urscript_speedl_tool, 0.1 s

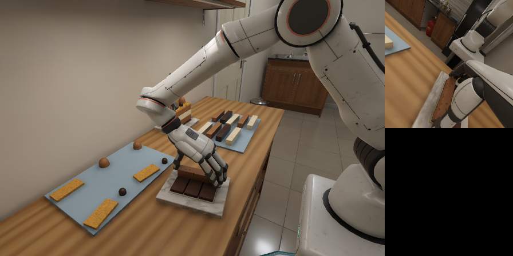R 24 452 518, 4 100 3, 94 -3 -34, 136, tips 21 -23 172, 30 147 177, 6 144 178, -17 142 173, -39 140 150. Base. Camera 509, 0 47 88, 100 1 0

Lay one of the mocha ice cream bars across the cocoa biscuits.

speedl(in_tool([-0.001, 0.003, -0.012, 0.00, 0.00, 0.00]), a=5)
rq_move(0)
set_thumb([-0.001, -0.027, -0.016])
set_index([0.000, 0.010, -0.005])
set_middle([0.000, 0.012, 0.000])
set_ring([0.000, 0.009, 0.000])
set_little([0.001, 0.015, -0.012])
set_base([0.000, 0.000, 0.00])
